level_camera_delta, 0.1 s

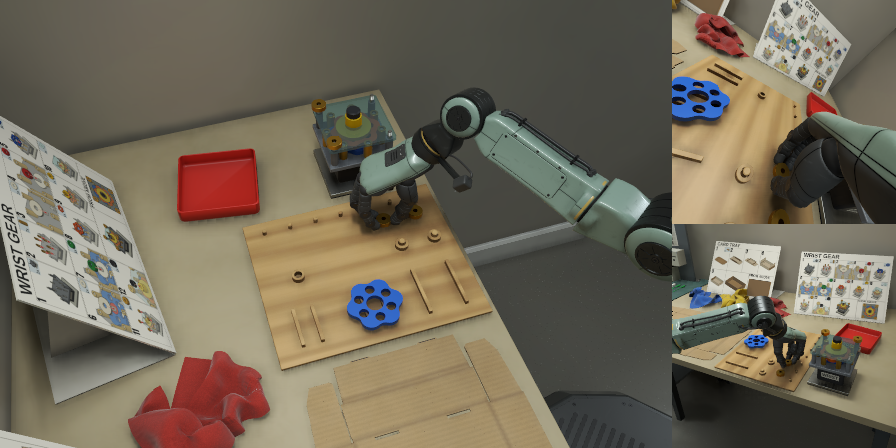R 69 938 784, 0 100 0, -100 0 1, 18, tips 19 36 148, 31 72 150, 8 74 149, -13 51 67. Base. Camera 1786, -1 77 63, 100 2 0

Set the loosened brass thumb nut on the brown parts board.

R500500500500500500499t499500500i501500500m500501500r500500500 B500500500
